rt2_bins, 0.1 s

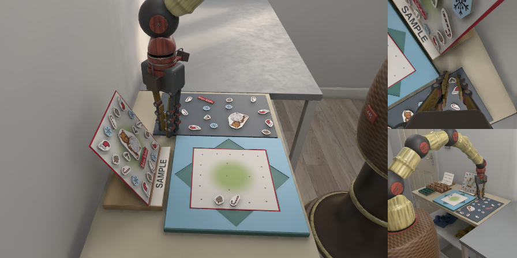R 771 118 27, -1 0 -100, 90 -45 -1, 21. Camera 655 709 495, 6 -78 -63, -100 -8 0

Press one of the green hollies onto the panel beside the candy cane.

0 128 129 134 128 128 126 224
